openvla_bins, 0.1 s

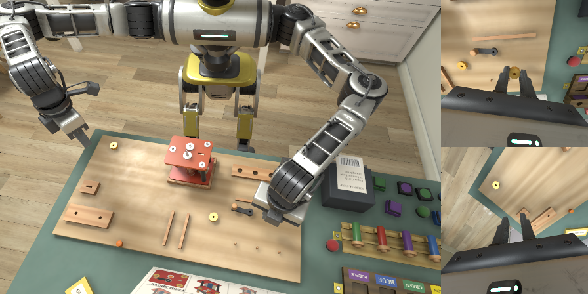R -356 -22 675, 0 54 84, 72 58 -37, 24. L 129 176 654, 0 54 84, 89 38 -24, 22. Base. Camera 742, 0 -54 -84

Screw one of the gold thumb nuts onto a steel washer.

128 128 128 128 128 128 56 116 116 125 128 121 116 25 128 128 128
